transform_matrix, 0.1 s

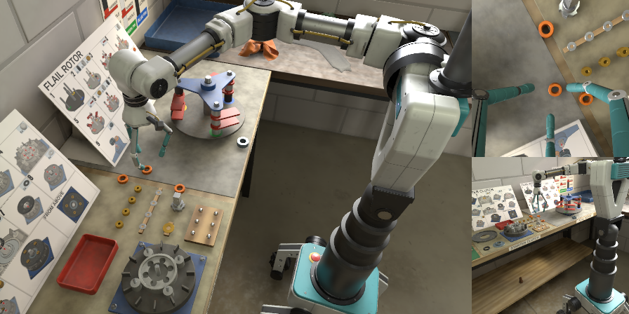R 659 70 859, -1 0 -100, 80 60 0, 63, tips 0 -38 199, 33 19 199, -33 19 199. Base. Camera 234 673 1624, 18 -66 -73, -95 -31 5
matrix: -0.601 0.799 -0.006 0.659 0.799 0.601 -0.001 0.070 0.003 -0.005 -1.000 0.859; gripper: 0.063; thumb: 0.000 -0.038 0.199; index: 0.033 0.019 0.199; middle: -0.033 0.019 0.199
base: 0.000 0.000 0.000

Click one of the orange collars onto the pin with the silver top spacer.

matrix: -0.600 0.800 0.003 0.662 0.800 0.600 0.004 0.079 0.001 0.005 -1.000 0.851; gripper: 0.064; index: 0.034 0.020 0.199; middle: -0.033 0.020 0.199
